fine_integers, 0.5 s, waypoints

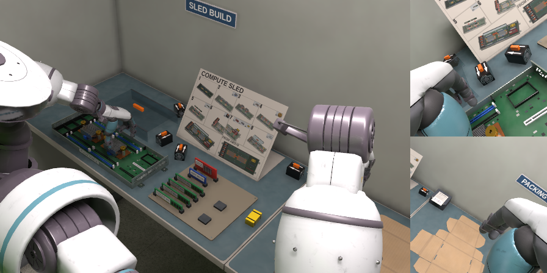R 429 -545 531, 0 0 -100, 100 0 0, 119, tips 21 -14 152, 30 130 154, 6 130 155. L 605 363 89, 0 0 -100, -100 5 0, 57, tips 21 -5 153, 22 -111 155, 9 -54 93. Base. Camera -206 -756 1133, 60 52 -60, 67 -75 2
42924,-54519,53100,22211,22211,-49,11900,2133,-1362,15190,2993,12959,15360,576,13026,15451,60452,36316,8902,-21677,22678,24,5682,2129,-547,15337,2162,-11125,15500,897,-5413,9312,0,0,0

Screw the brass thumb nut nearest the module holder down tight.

42913,-54515,53105,22210,22211,-49,11900,2125,-1353,15192,2996,12954,15362,572,13023,15453,60554,36933,7933,-20933,23370,35,2888,2389,-2406,13278,2442,-9092,13509,896,-5403,9311,2,-2,-2
